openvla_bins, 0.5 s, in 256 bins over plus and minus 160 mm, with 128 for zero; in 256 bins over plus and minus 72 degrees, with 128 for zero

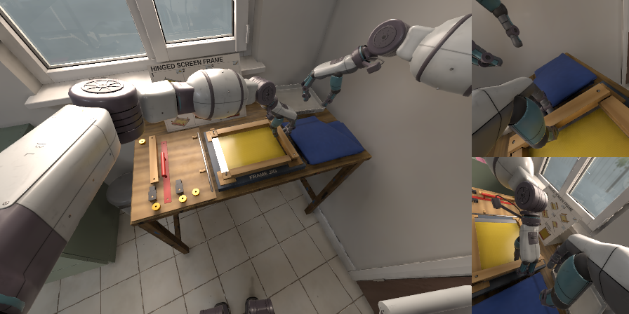R 314 -227 685, 0 60 80, -82 -46 34, 50, tips 22 23 153, 30 93 155, 6 93 154. L 204 -110 796, 1 60 80, -96 23 -16, 24, tips 21 -36 152, 29 -80 154, 6 -80 154. Base. Head -8 54. Camera 640, 0 -59 -80

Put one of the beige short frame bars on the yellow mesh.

128 128 128 128 128 128 107 128 128 128 128 128 128 128 128 128 127 131 129 128 128 128 19 128 128 128 128 128 128 128 128 128 128 128 128 128 128
